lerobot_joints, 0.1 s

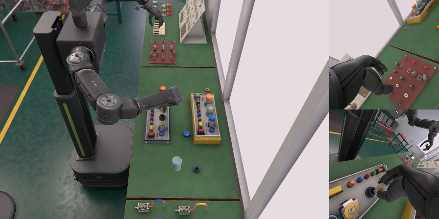R joints 90 63 -100 96 126 -75 -88, 443 -251 83, 0 0 -100, -40 92 -1, 16, tips 12 24 104, 20 53 105, 5 53 105, -9 36 47, -18 35 43. L joints 126 102 -111 131 84 -70 17, 393 359 190, 0 0 -100, -97 26 0, 36, tips 13 -15 105, 20 -64 106, 6 -64 105, -9 -34 55, -18 -33 50. Torso joints 720. Base. Camera 451 -1184 1090, 0 68 -74, 100 1 1
{"right_j1.pos": 89.7, "right_j2.pos": 62.8, "right_j3.pos": -100.3, "right_j4.pos": 96.4, "right_j5.pos": 126.0, "right_j6.pos": -75.2, "right_j7.pos": -88.2, "right_grip.pos": 20, "right_thumb_x.pos": 12.3, "right_thumb_y.pos": 23.7, "right_thumb_z.pos": 104.2, "right_index_x.pos": 20.3, "right_index_y.pos": 52.7, "right_index_z.pos": 105.1, "right_middle_x.pos": 5.1, "right_middle_y.pos": 52.9, "right_middle_z.pos": 105.1, "right_ring_x.pos": -8.5, "right_ring_y.pos": 35.9, "right_ring_z.pos": 47.0, "right_little_x.pos": -18.1, "right_little_y.pos": 34.7, "right_little_z.pos": 43.2, "left_j1.pos": 126.1, "left_j2.pos": 102.1, "left_j3.pos": -111.4, "left_j4.pos": 131.4, "left_j5.pos": 83.6, "left_j6.pos": -69.6, "left_j7.pos": 16.6, "left_grip.pos": 45, "left_thumb_x.pos": 12.9, "left_thumb_y.pos": -14.8, "left_thumb_z.pos": 104.6, "left_index_x.pos": 19.7, "left_index_y.pos": -63.9, "left_index_z.pos": 105.7, "left_middle_x.pos": 5.7, "left_middle_y.pos": -63.7, "left_middle_z.pos": 104.9, "left_ring_x.pos": -8.6, "left_ring_y.pos": -34.0, "left_ring_z.pos": 55.2, "left_little_x.pos": -18.0, "left_little_y.pos": -33.0, "left_little_z.pos": 50.0, "t1.pos": 720.4, "forward.pos": 0.0, "left.pos": 0.0, "turn_left.pos": 0.0}

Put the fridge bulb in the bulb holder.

{"right_j1.pos": 88.7, "right_j2.pos": 61.5, "right_j3.pos": -100.9, "right_j4.pos": 95.9, "right_j5.pos": 125.7, "right_j6.pos": -75.2, "right_j7.pos": -90.2, "right_grip.pos": 2, "right_thumb_x.pos": 13.3, "right_thumb_y.pos": 32.7, "right_thumb_z.pos": 102.2, "right_index_x.pos": 19.6, "right_index_y.pos": 48.3, "right_index_z.pos": 103.9, "right_middle_x.pos": 4.9, "right_middle_y.pos": 46.1, "right_middle_z.pos": 102.2, "right_ring_x.pos": -8.7, "right_ring_y.pos": 35.4, "right_ring_z.pos": 47.3, "right_little_x.pos": -17.8, "right_little_y.pos": 34.7, "right_little_z.pos": 43.3, "left_j1.pos": 126.1, "left_j2.pos": 102.1, "left_j3.pos": -111.4, "left_j4.pos": 131.4, "left_j5.pos": 83.7, "left_j6.pos": -69.6, "left_j7.pos": 16.6, "left_grip.pos": 45, "left_thumb_x.pos": 12.2, "left_thumb_y.pos": -14.2, "left_thumb_z.pos": 104.6, "left_index_x.pos": 19.7, "left_index_y.pos": -63.8, "left_index_z.pos": 105.8, "left_middle_x.pos": 5.7, "left_middle_y.pos": -63.7, "left_middle_z.pos": 105.0, "left_ring_x.pos": -8.6, "left_ring_y.pos": -34.3, "left_ring_z.pos": 55.2, "left_little_x.pos": -17.8, "left_little_y.pos": -33.1, "left_little_z.pos": 50.1, "t1.pos": 720.3, "forward.pos": 0.0, "left.pos": 0.0, "turn_left.pos": 0.0}
